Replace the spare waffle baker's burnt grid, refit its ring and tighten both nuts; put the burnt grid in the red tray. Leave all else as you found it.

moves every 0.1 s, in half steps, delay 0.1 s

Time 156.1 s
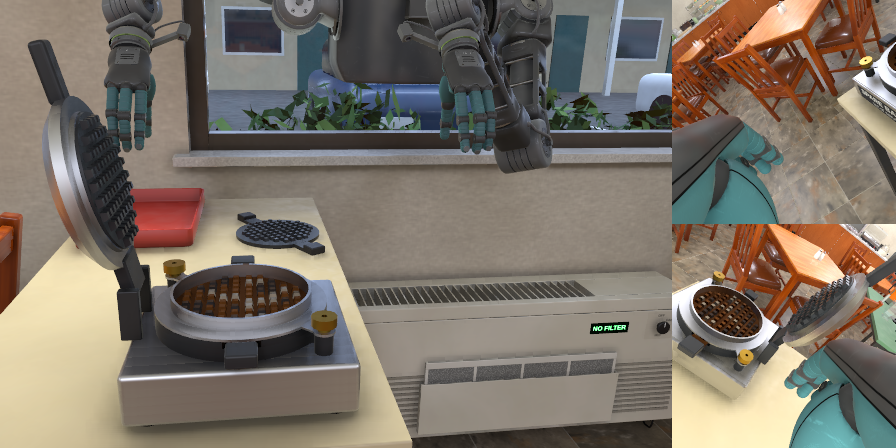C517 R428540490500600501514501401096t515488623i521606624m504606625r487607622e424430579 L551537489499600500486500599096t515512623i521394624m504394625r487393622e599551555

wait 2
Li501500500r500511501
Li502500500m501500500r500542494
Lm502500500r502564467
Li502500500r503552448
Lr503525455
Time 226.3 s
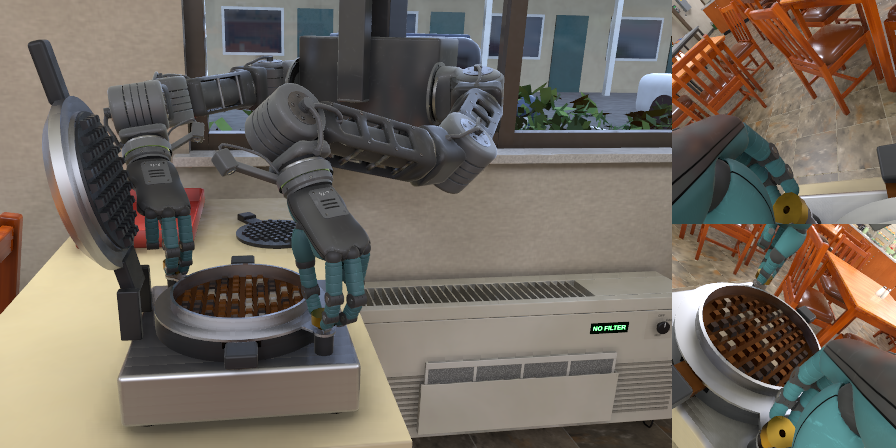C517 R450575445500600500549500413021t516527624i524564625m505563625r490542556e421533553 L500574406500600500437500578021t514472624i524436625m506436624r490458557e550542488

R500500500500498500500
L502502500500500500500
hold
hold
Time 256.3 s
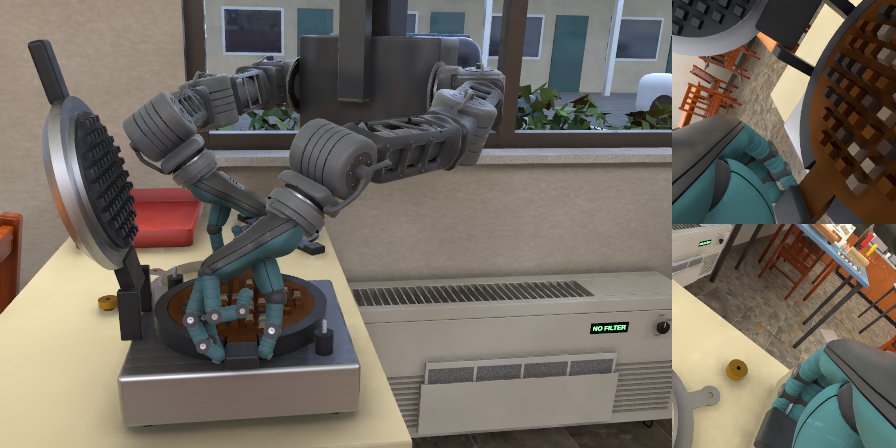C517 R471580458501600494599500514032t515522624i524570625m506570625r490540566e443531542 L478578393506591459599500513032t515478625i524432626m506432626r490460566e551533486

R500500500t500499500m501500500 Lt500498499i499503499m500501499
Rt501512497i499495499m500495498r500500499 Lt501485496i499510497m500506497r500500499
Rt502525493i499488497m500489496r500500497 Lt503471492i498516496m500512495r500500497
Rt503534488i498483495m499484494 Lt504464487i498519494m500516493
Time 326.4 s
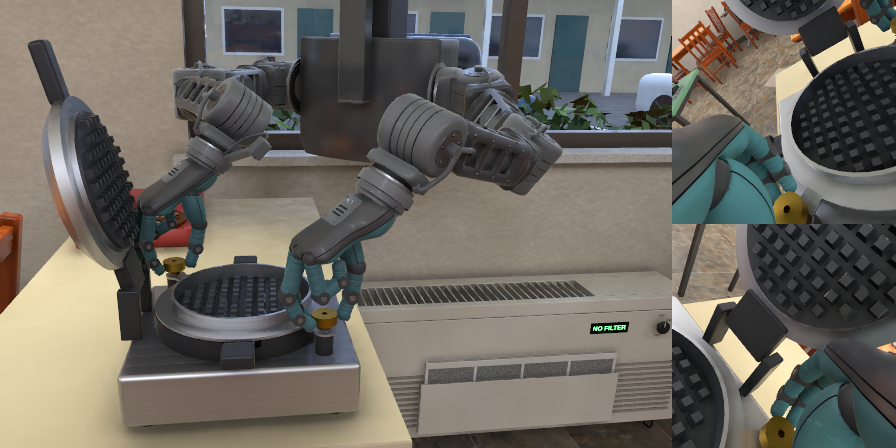C517 R450575445499600501422500438030t514524625i524568625m506569625r490543556e434527546 L500574406501600501586499552030t515476624i523431625m506431626r490457556e577544484

R502500500500402498500r500499504 L500498500500402500500r500502506
R502500502500400498500i500501500r500499505e431512541 L500500500500398502500r500503507e501510504
R500498500498404498500t501501500r500498506 L500498498500402502500r500502506
R500498498498408500500r500499505e467510522 L498498498500408500500r500501504
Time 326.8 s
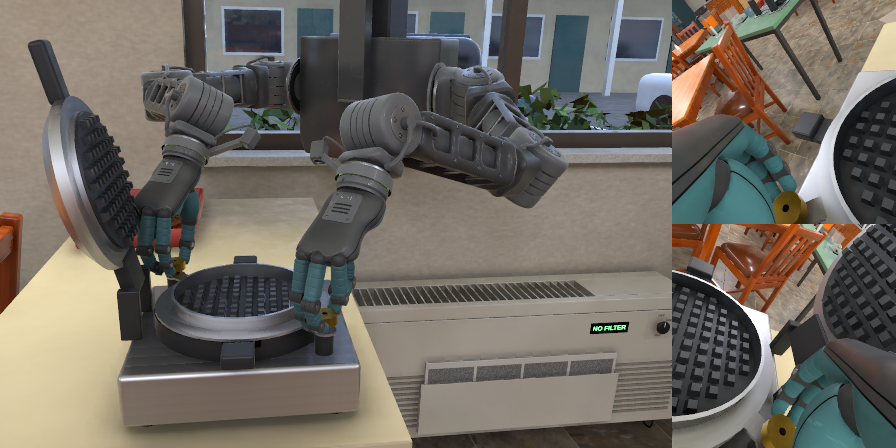C517 R450575445499600501473501404030t514523625i524569625m506569625r490542560e422529552 L500574406500600500539500592030t515476624i523431625m506431626r490460562e579548485

R500498498500412500500r500499504 L498498500500412498500r500500503
R500496498500416500500r500500503 L498500500500414498500
R502500498498420498500r500500502 L500500500500420500500
R502502500498448498500r500500502 L500502500500448500500
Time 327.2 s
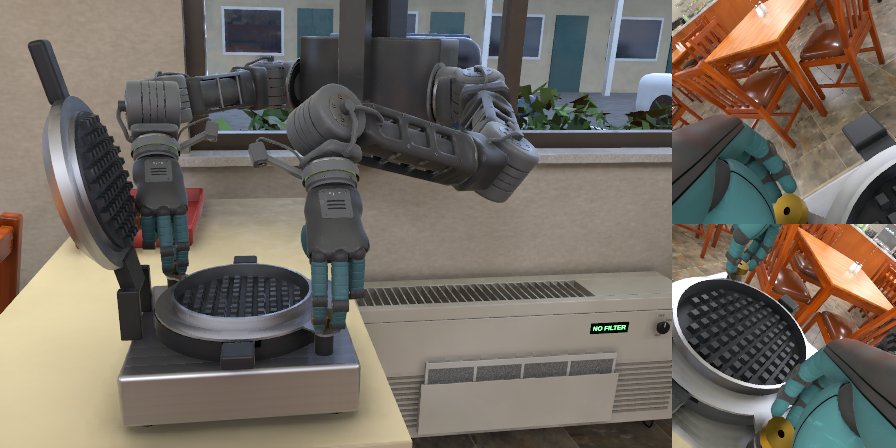C517 R450575445500600500541500409029t515524625i524569625m506569625r490541565e420533553 L500574406499600500470500595030t515476624i523431625m506431626r490460566e564545485

R500500500498478500500
R500500500 L502502500500496498500
Rt499500500
Rt499501500i500496500m500496500 Lt500495500i500504500m500505500
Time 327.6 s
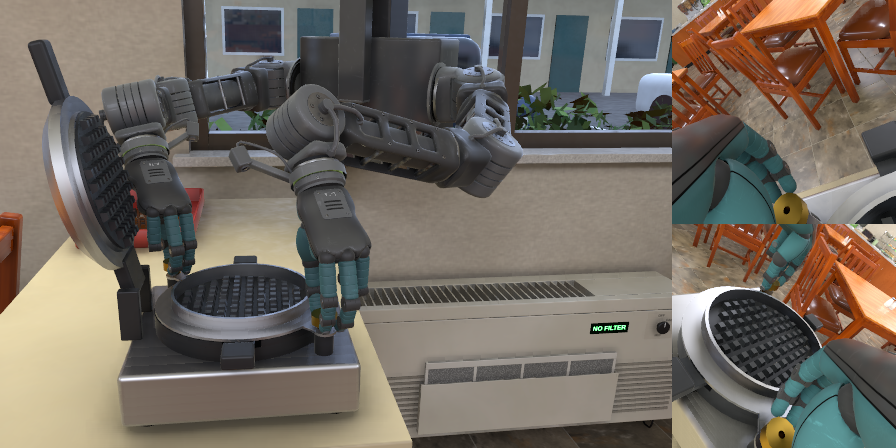C517 R450575445500600500550499413030t515524625i524569625m506569625r490540566e421534553 L500574406500600500461500592030t515476624i523431625m506431626r490460566e561544485

R500500500502502500500t500501500 L500500500500502500500
R500500500502504500500i500495500m500495500 L500500500500504500500t500495500m500505500
R500500500500506500500i500495500m501500500 L500500500500506500500t500498499i500499500m500501499
R500500500i500495500m500501500 L500500500500506500500t500490497i500503499m500504498r500500499
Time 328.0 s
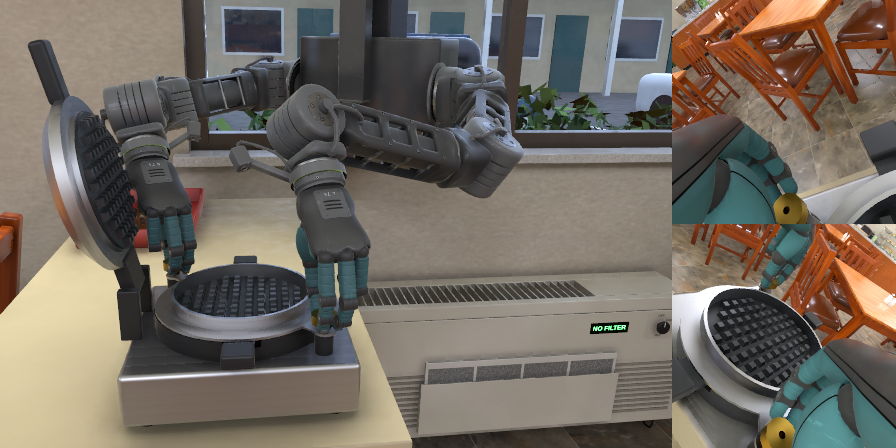C517 R450575445500600500548500413026t515524625i524565625m506565625r490540566e421534553 L500574406500600500463500593025t515474625i523434625m506435626r490460566e561544485

R500500500500504500500t500506499i500499499m500498499 L500500500500504500500t501482495i499507498m500508497r500500497
R500500500500508500500t501515496i499495498m499493498r500500498 L500500500500508500500t501482495i499508498m500508497
R498500500500534500500t502519495i498493497m500491497r500500497e484486509 L500498498500534500500t501484496r500500497
R498500500500564500500t502517496 L500498498500564500500r500500497
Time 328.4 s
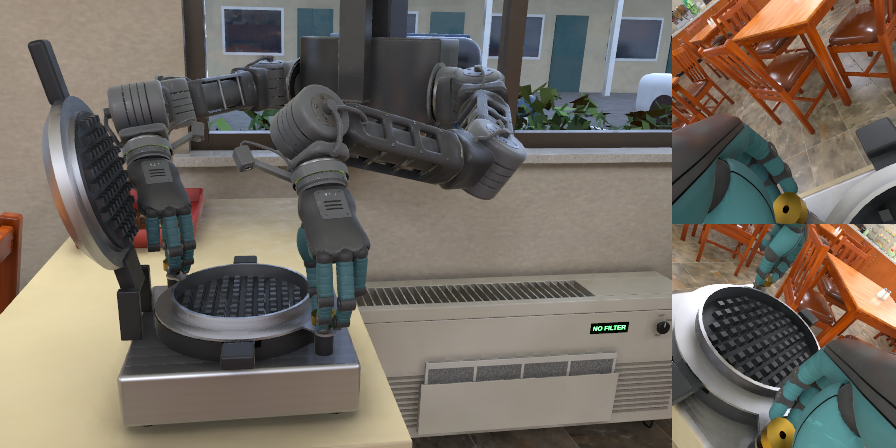C517 R450575445500600500543500410023t515526624i524564625m506565625r490540565e421534553 L500574406500600500469500595022t515472624i523434625m506435625r490460563e562545485

R500500500500582500500t502516496i499492498r500500497 L502498498500580500500t501483495m500508497
R498500500500588500500t502517496i499491498m499491497r500500497 L500498498500588500500t501481494i499508498m500509497r500499497
R498500500500592500500t502520494i498490497m499489496 L500498498502592500500t500478493i499510497m500510496r500499497
R500502500500596500500t502522493i498489496m499488495r500500497 L500498500502596502500
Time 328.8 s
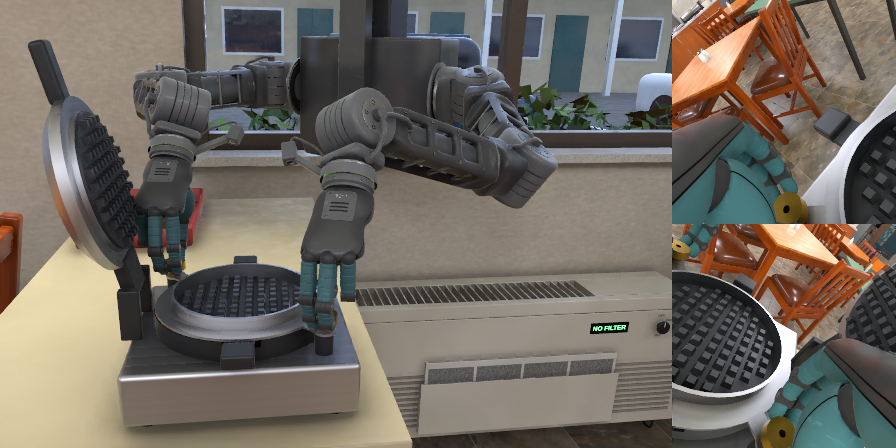C517 R450575445500600500485500401022t515527624i524564625m506565625r490541561e419529554 L500574406501600500527499596022t517472624i523435625m506436625r490459560e574548485

R498502500500598500500 L500498500500598502500r500499497
R498502500500598500500m500489496r500501497 L500498500500598502500
R498500500500592500500 L498498500500592502500
R498500502500580500500 L498498500500580502500r500498499
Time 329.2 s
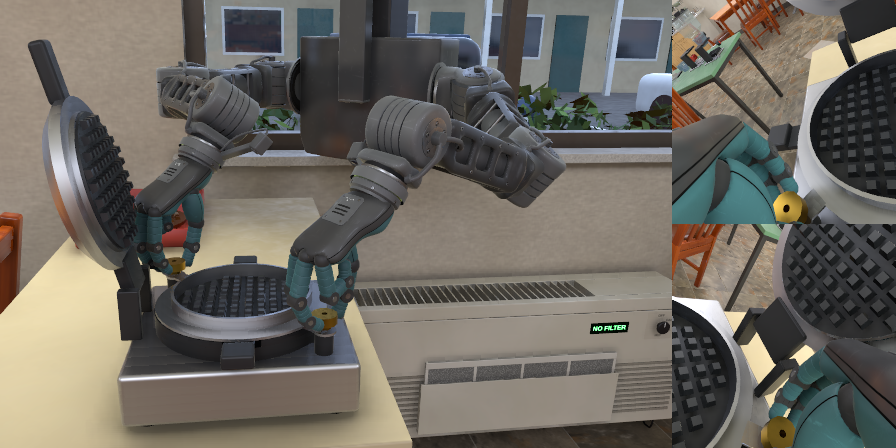C517 R450575445500600500419500441021t514527624i524563625m506564625r490541558e436527545 L500574406500600500587500549021t517472624i524435625m506436625r490458556e575546484

R498502502500570500500t503522493i498490497r500501498 L498500500500570500500
R498502500500558500500 L498500502500560500500
R500502502500534500500 L498498502500536500500
R500502502500512500500
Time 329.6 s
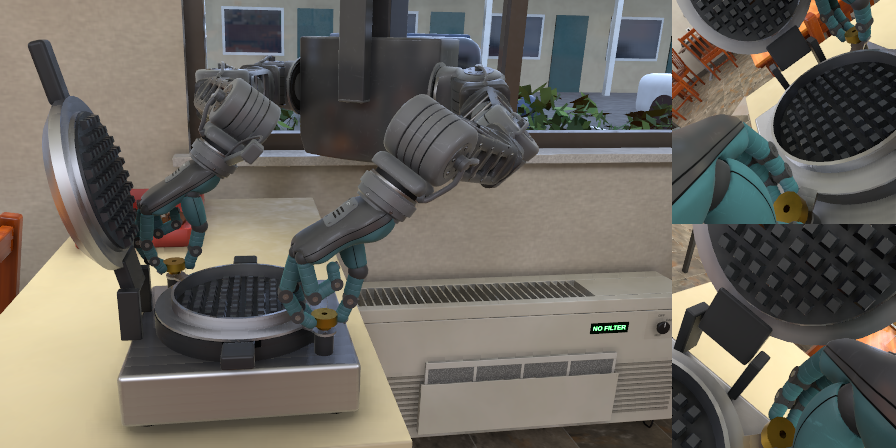C517 R450575445500600500403500478021t514527624i524563625m507564625r490542556e453527540 L500574406500600500599500510022t516472624i524435625m506436625r490456556e564538484

hold
hold
Rt503516496i498493498m499492497r500501500 Lt499485495i499507498m500507497
R498502500500492500500t501505499i499498499m500498499r500501500 L500500502500492500500t500495499i500502499m500502499
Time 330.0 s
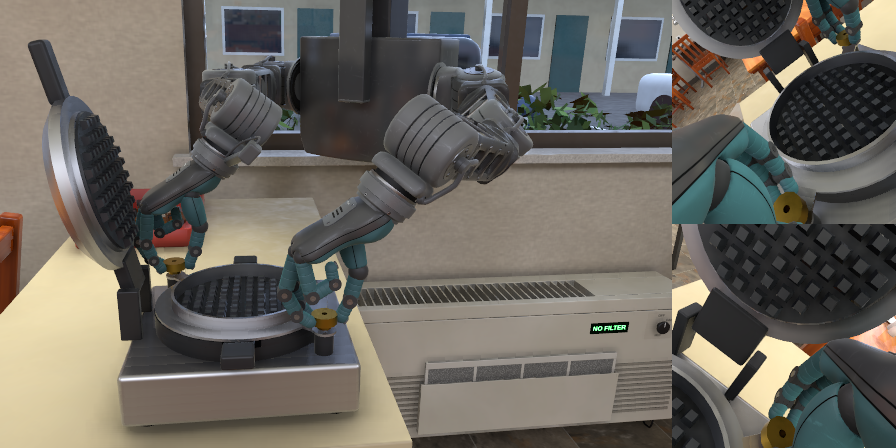C517 R450575445500600500402500478021t514527624i525563625m506564625r490542556e454527540 L500574406500600500600500510022t516472624i524435625m506436625r490456556e563538484

R498502500500468500500t500499500i500501500m500501500r500499500 L500498500500470500500t500501500i500499500m500499500
R500502502500446500500t500497500i500503500m501504500r500499500e407496524 L500500500500446500500t500503500i500496500m500497500
R500500502500432500500t500497500i501503500 L498500502500434500500
R500500500500420500500 L500502502500422500500i500498500e536554511
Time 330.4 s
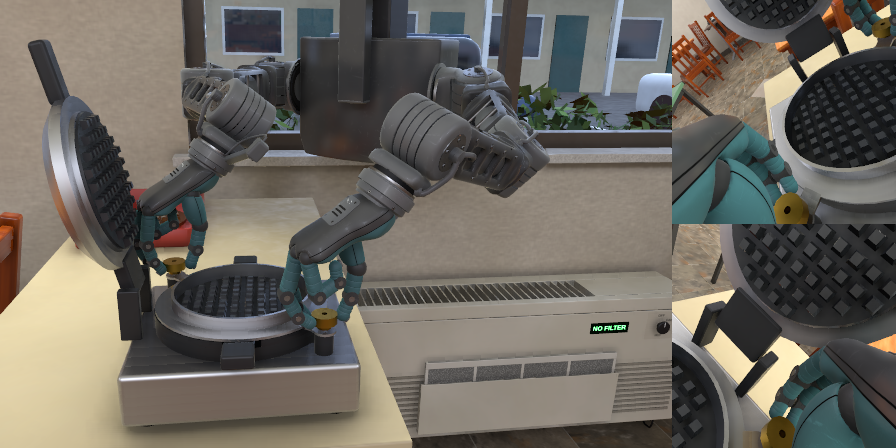C517 R450576445500600500411500454027t515524625i524566625m507567625r490542556e443527542 L500574406500600500593500536027t516475624i524432625m506433625r490456556e571544484

R500498500500410500500i500501500m500501500 L500500500500410500500i500501500m500499500
R500500500500402500500t500501500i499502500m500501500r500499504 L500500500500402500500i500501500m500498500r500501502
R502498500500400500500t500501500r500499505e433512540 L500500498500400500500i500500501r500501505
R502498498500402500500r500499505 L500500498500402500500t499500500r500501505
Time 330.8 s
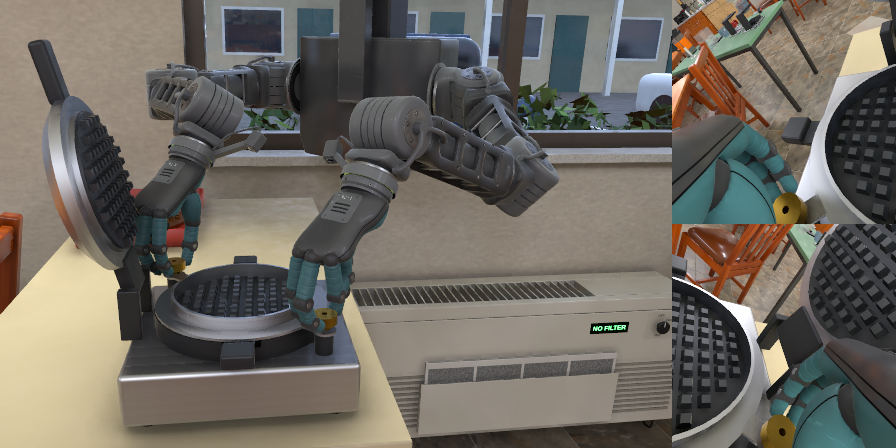C517 R450576445499600501467501405030t515524625i524568625m507569625r490541559e422528552 L500574406501600501544499590029t516476624i524432625m506431625r490457558e575552486

R500496498500408498500r500499506e471508523 L500498500498406500500r500501505
R498498498498412498500r500499505 L498498500498412500500r500501505
R498496498498416498500r500500504 L498500500500416500500r500501504
R500500500500426500500 L500500500500426500500r500501503
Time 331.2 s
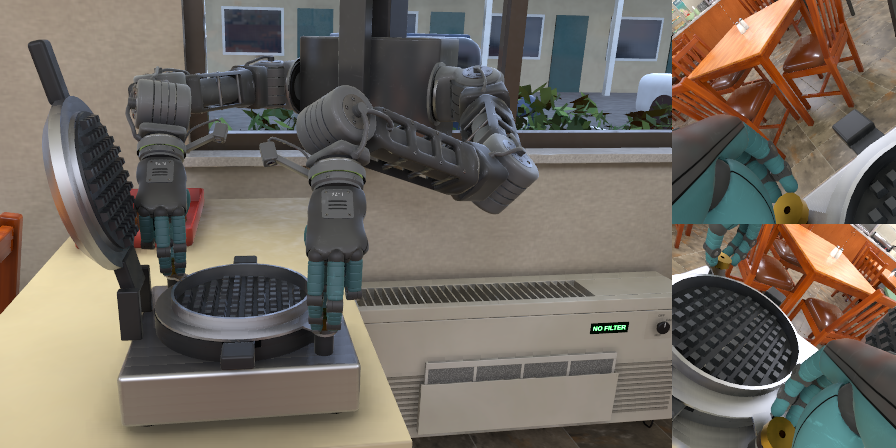C517 R450575445500600501531501405030t515524625i524569625m507569625r490540565e419532554 L500574406500600500481500598030t515476624i524431626m506431625r490459564e564550486

R502500500498454500500 L502500500500454498500r500501502
hold
L502502502
hold
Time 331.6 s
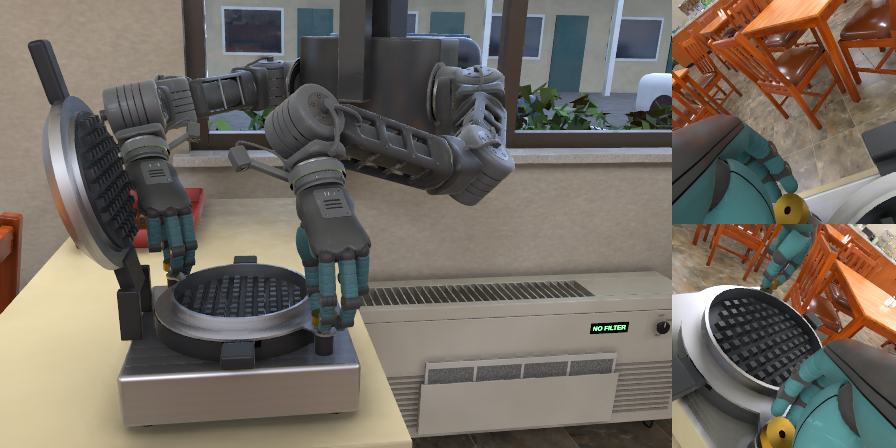C517 R450575445500600500550500413030t515524625i524569625m507569625r490540566e421534553 L500574406500600500461500592030t515476624i524431626m506431625r490460566e558548487

Rt500506500i500496500m499495500 Lt500495500i499507499m500505500
R500498500500502500500 L498500498500502500500
R500498500500504500500t500501500m500495500 L500500500500504500500i500506500m500505500
R500500498500506500500i500496500m501500500 L500500500500506500500t500499500i500501500m500500499
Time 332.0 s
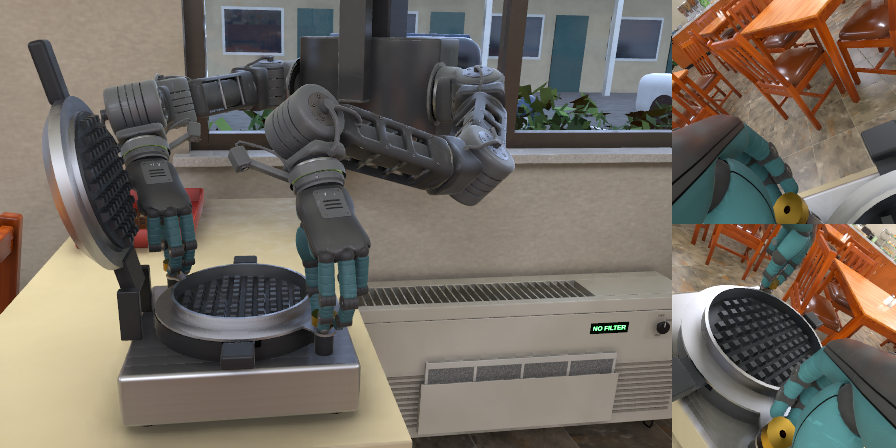C517 R450575445500600500548500413025t515526625i524566625m506566626r490540566e421533553 L500574406501600500462500593025t515474625i524435626m506434626r490460566e559548487

Rt501507498i499499500m500498499 L500500500500506500500t501490497i499505498m500504498r500500499
R500500500500504500500t502517496i499496499m499494498r500500498 L500502500500504500500t501481495i498509497m500508497r500500497
R500500500500512500500t502524493i499494498m499491496r500500497 L500500500500512500500t502476492i498512496m500510496
R498500500500540500500t502519495i499494498m500492497 L500500500500540500500r500500497
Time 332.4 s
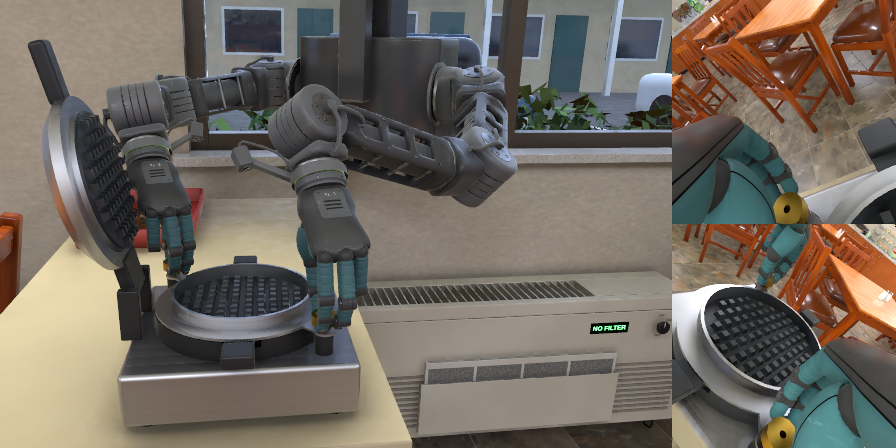C517 R450575445500600500544500410023t515527624i524565625m506565625r490541564e420533553 L500574406501600500468500595022t515472624i524435625m506435625r490460564e560549487

R500500500502568500500t502519495i499493498m500492497r500500497 L500500498500568502500i498513496m500510496r500500497
R500500500502584500500t502521494i498492498m500491497r500500497e498496502 L500500498500584502500
R500500498500590500500t502523493i498490497m499489496 L500500498500592500500r500500497
R500500498498596500500r500500497 L500500500500596500500
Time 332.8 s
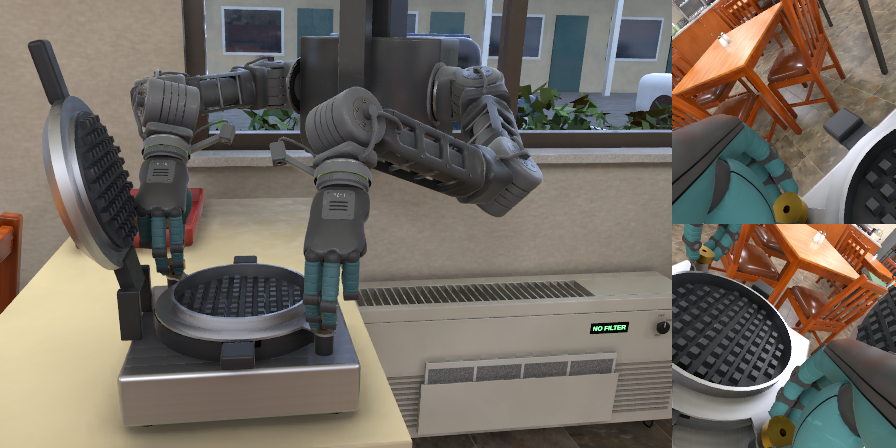C517 R450575445500600501498501400022t515528624i524565625m506565625r490541561e418532555 L500574406500600500515500599022t515472624i524435625m507435625r490460561e570552486

R498500500500600500500 L500500500502598500500r500499497
R498502500500600500500r500501497 L500500500502598500500
R498500500500598502500 L500500500502596502500
R498500500500588502500e592488459 L498500500500588502500r500499498
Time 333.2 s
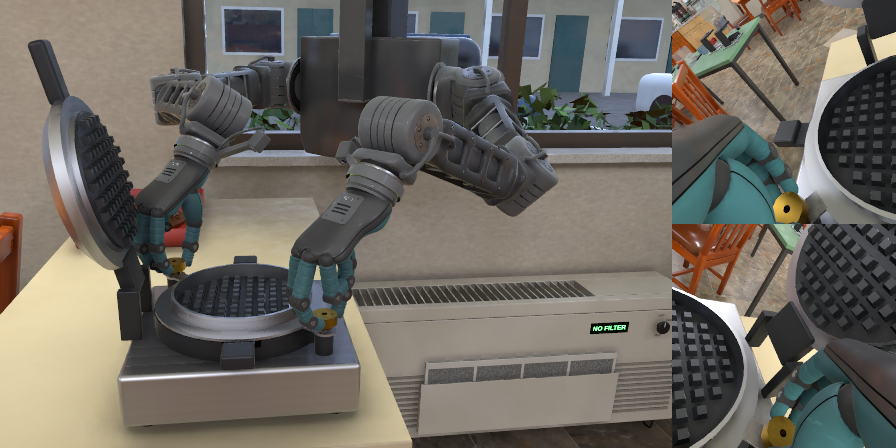C517 R450575445500600500427500432022t515528625i523565625m505565625r490541557e432530547 L500574406500600500581500558022t515472624i524435625m507435625r490459558e574550486

R498502500500576500500t501523492r500501499 L498500500500576500500
R496500499500568500500 L498500500500568500500
R498500502500552500500 L498500502500554500500
R498500502500528500500r499501499 L498500502500530500500
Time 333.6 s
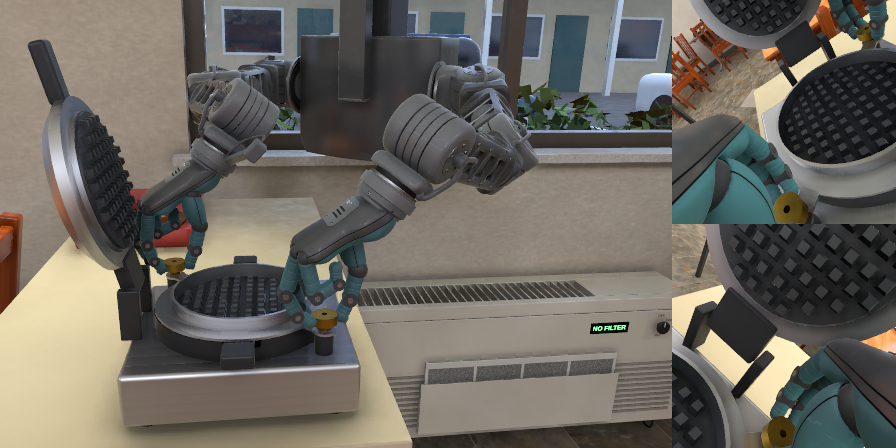C517 R450575445500600500403500475021t515528624i523565625m505565625r490542556e452528540 L500574406500600500599500513022t515472624i524435625m507435625r490458556e564540484

hold
hold
hold
R498500502502496502500t500513497i499495499m500494498 L498500502498498500500t501487496i499507498m500505498
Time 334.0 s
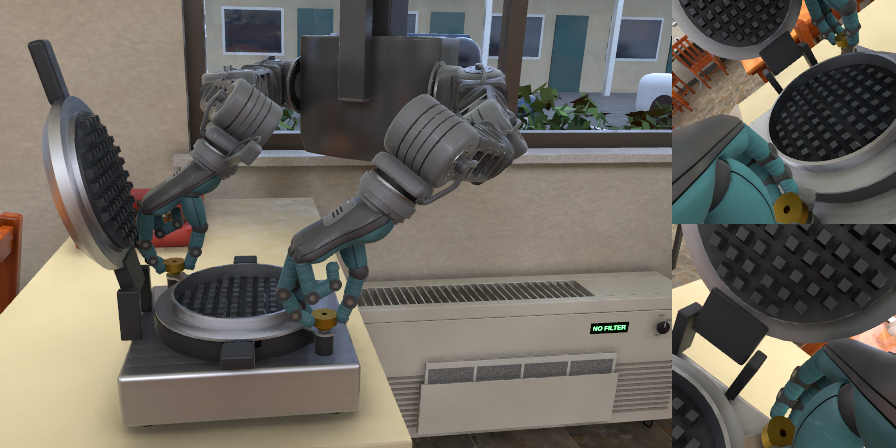C517 R450575445500600500402500479021t515528624i523565625m505565625r489543556e454528540 L500574406500600500600500509022t515472624i523435625m507435625r490458556e562538484

R498500502502490500500t500501500i500499500m500499500 L500500502500492500500t500499500i500501500m500501500
R498502502500470500500t500498500i500502500m500502500 L500500500500468500500t500502500i500498500m500498500
R498502502500446500500t500497500i500504500m500504500e404504521 L498502500500446500500t501503500i500496500m500497500
R498502502500432500500 L500502502500434500500e551560508
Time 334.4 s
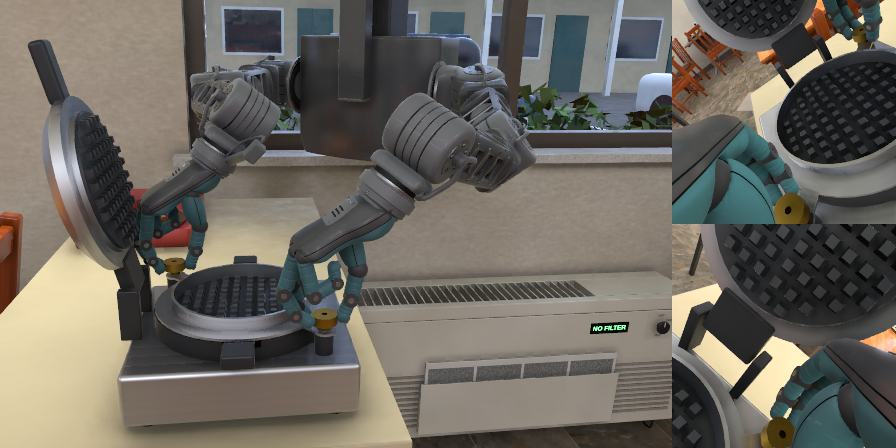C517 R450575445499600500409500459027t516525625i523567625m505566625r489543556e443528542 L500574406500600500595500530027t515475624i524433625m507433625r490458556e569545485

R500500500500420498500i500501500 L500500500500420500500m500499500
R502498498500408498500e408506541 L500498500500408500500
R502498500500400500500 L500498500500402500500m500499500r500501504
R502498500500398500500t499499500r500499502 L500500500500400500500r500501505
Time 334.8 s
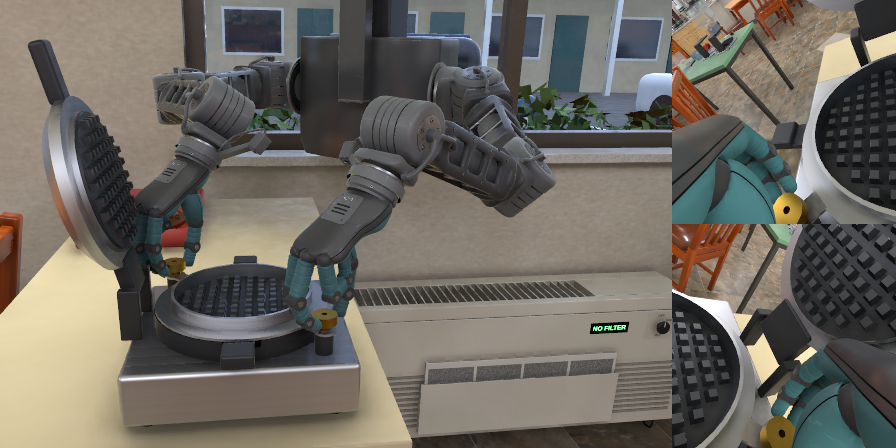C517 R450575445499600501451500413029t516524625i523568625m505569625r489543556e425530550 L500574406501600500559499581029t516476624i524431625m507432625r490458557e575553486

R502500500500402498500t499500500r500499505 L498500500500404502500r500500506
R500498498498408498500i500501500m501500500e469508522 L498500500500408502500t499500500r500501506
R500498498498412498500r501499505 L500500500500412500500r500501505
R500496498498414500500r501499504 L500500500500414498500
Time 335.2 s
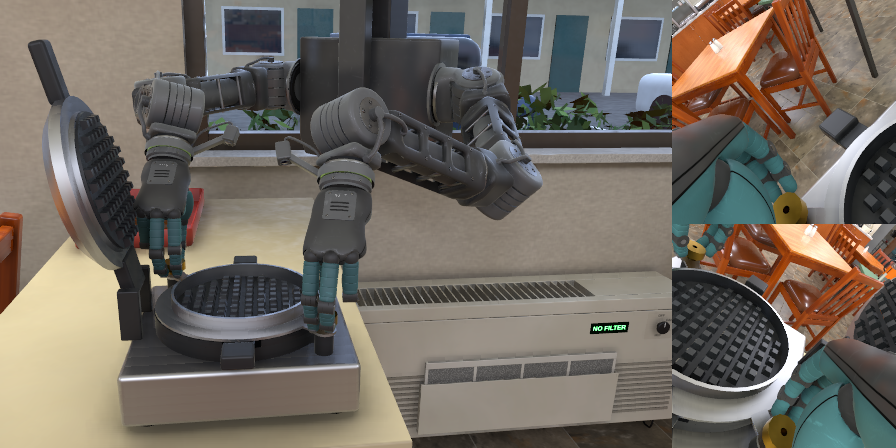C517 R450575445499600501517501401030t515524625i523569625m506569625r489542561e419533555 L500574406499600500496500600030t515476624i524431625m507431625r490459564e567553487

R502498498498424498500r501499504e518504489 L498496500500426498500
R502500500498456500500m500501500r500499503 L500498500500456500500
R500498500r500499502
R500502500500498500500 L504504501500498498500
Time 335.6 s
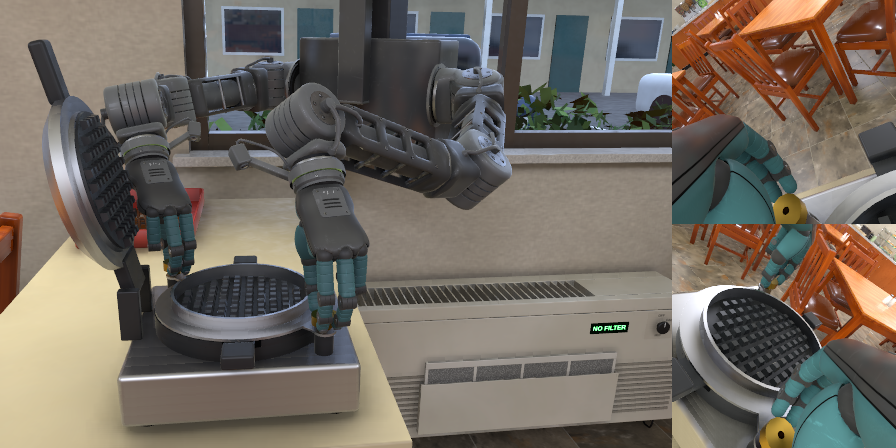C517 R450575445500600500549500413030t515524625i523569625m506569625r490540565e421533553 L500573406499600500461500592030t515476624i524431625m507431625r490460566e558550487

R500500500r500500501 L500502502
L498500500
hold
Rt500504500i500499500m500497500 Lt500498500i500502500m500501500
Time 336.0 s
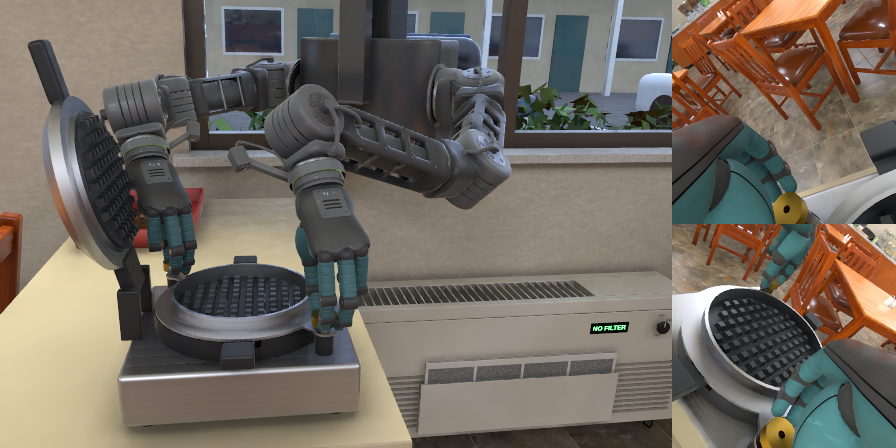C517 R450575445500600500550500413030t515524625i523569625m506570625r490540566e421533553 L500574406500600500462500592030t515476624i524431625m507431625r490460566e557550487

Rt500506500i500496500m500495500 Lt500496500i500505500m500504500
R500500500500504500500t500506500m500495500 L500500500500504500500t500496500i500505500
Rt500501499i500496500m500495500 Lt500496501i500501500m500504501
R500500500500504500500i500496500m500500499 L500500500500504500500t500499500i500502499m499500500
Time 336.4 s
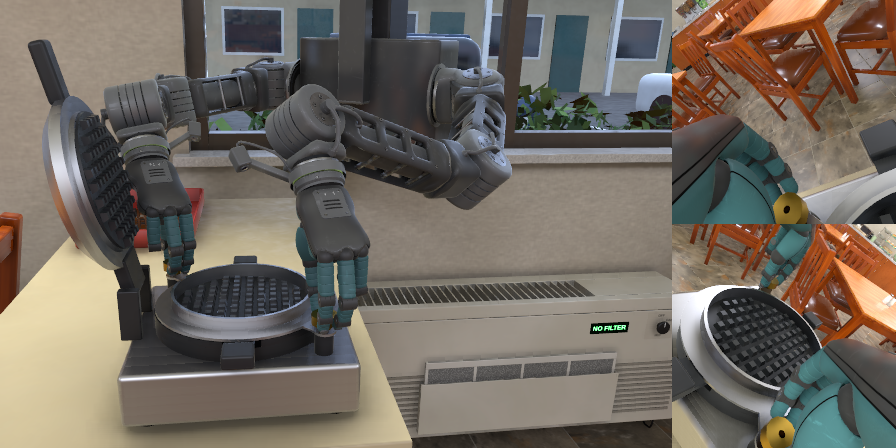C517 R450575445500600500548500412025t515526625i523566625m506566626r490540566e421533553 L500574406500600500463500593025t515474624i524434626m507434625r490460566e558550487

R500500500500506500500t501509498i500498500m500496499 L500500500500506500500t501490497i499506498m499504498r500500499
R500500500500506500500t502519495i499495498m500493497r500500497 L500502500500506500500t502484495i499510498m499506497r500500497
R500500500500528500500t503527492i499491497m499489496 L500500500500528500500i499509498
R500500500502558500500i499490497m499488495r500500497 L500500500500558500500t501484496i499509498m500507498r500500497
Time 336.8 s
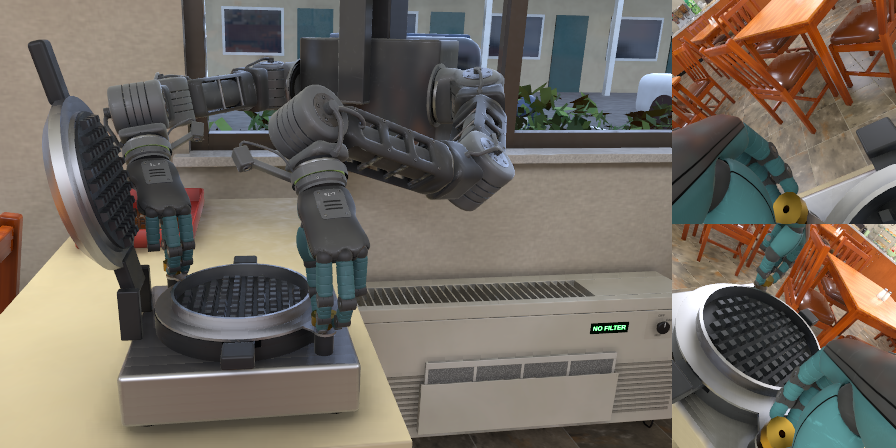C517 R450575445500600500544500410023t515527624i524565625m506566626r490540564e420533553 L500574406500600500468500595022t515472624i524435625m506434625r490460564e559550487

R500500500500578500500r500500497 L500500500500578502500r500500497
R500500498500586500500t503523492r500500497 L500500498500586502500t501483495i498510497
R500500498500590500500i498490497e522486484 L500500498500590500500t501481494m500508497r500500497
R498502498500596500500r500500497 L500500498500594500500t501479493i498512496m500509496r500499497
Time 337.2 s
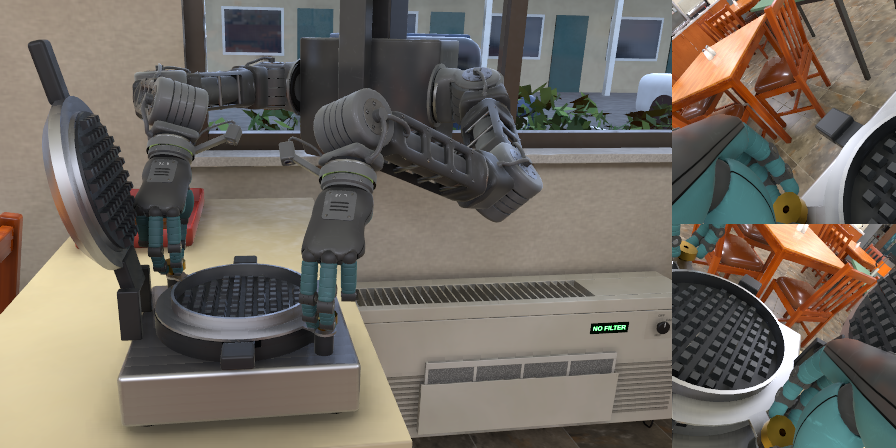C517 R450575445500600501489501401021t514529624i524565625m506565625r490540561e418529554 L500574406500600500524500597022t515472624i524435625m506435625r490460560e570555487

R498502498500600500500 L500500498502598500500t501478493
R498502498500600500500 L500500498502600500500r500499498
R498502500500596500500r500501498 L500500498500596500500r500499498
R496502499500586500500e598492460 L500500500500584502500
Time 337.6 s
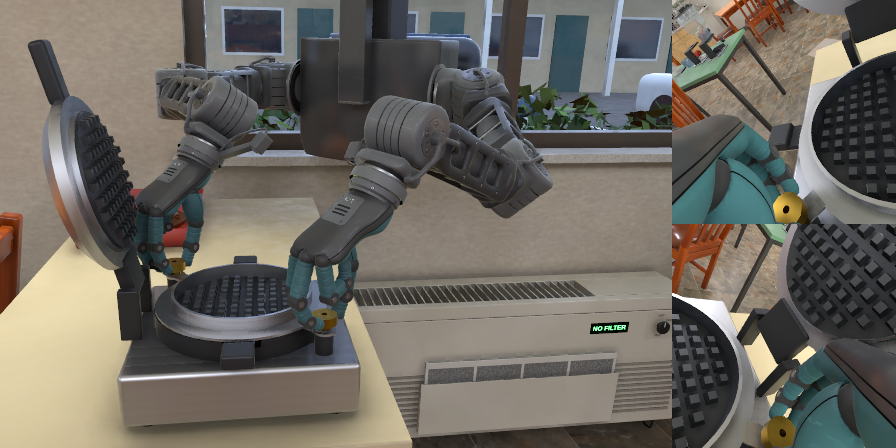C517 R450575445500600500421500438021t514528624i524564625m505565625r490541558e434527546 L500574406500600500586500551021t515472624i524436625m506436624r490458557e572551485

R496502499500574500500 L498500500500572502500
R496502499500562500500t504524492m500490496r500501499 L498500500500562500500
R498502502502538500500 L498500500500538500500
L498500500498514500500
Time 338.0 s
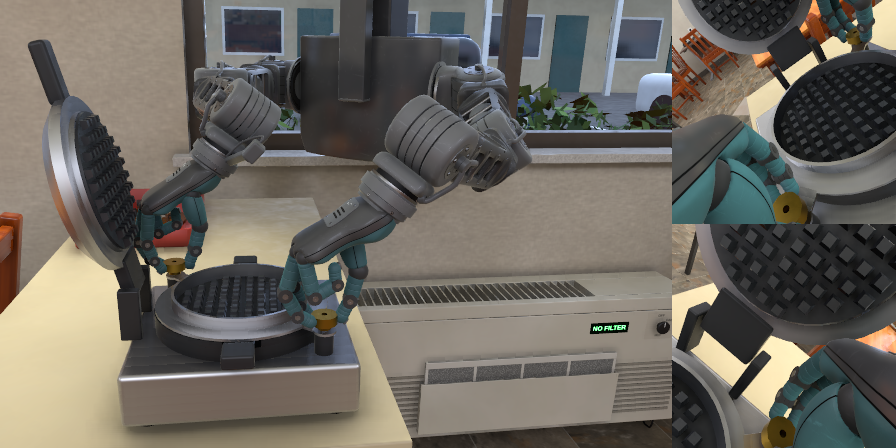C517 R450575445500600500403500477021t514528624i524564625m505565625r490542556e453526540 L500574406499600501599501511021t515472624i524436625m506436624r490458556e562539484

hold
R496502501500500500500
hold
hold
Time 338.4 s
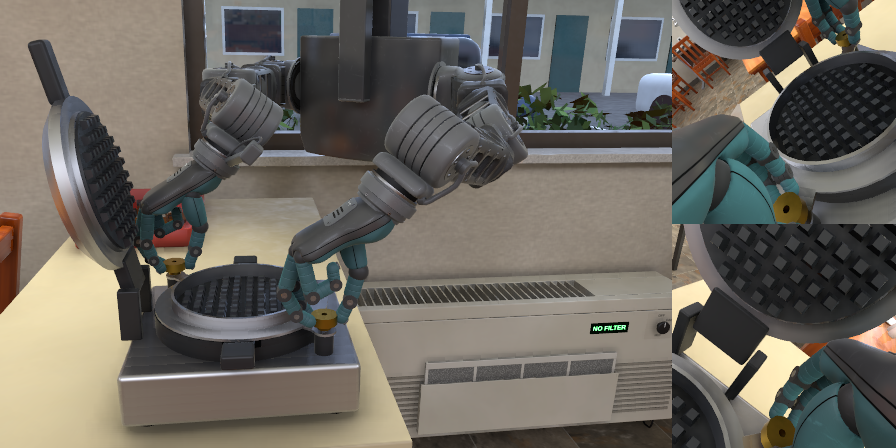C517 R450575445500600500402500478021t514528624i524564625m506564625r490542556e454526540 L500574406500600500600500510021t515472624i524436625m506435624r490458556e562539484

Rt503518495i498492498m500492498r500501500 Lt500484495i498509498m500506498r500499500
R498502500500492500500t501506499i499497499m500497499 L498500500500492500500t500494498i499503499m500502499
R498502500502468500500t500499500i500501500m500501500r500499500 L498500500500468500500t500501500i500499500m500499500r500501500
R498502502502444500500t500497500i500503500m500503500r500499500 L500500500500444500500t500503500i500497500m500497500r500501500
R498502502500430498500t500497500i500504500m500504500 L500500500500430500500i500497500m500497500
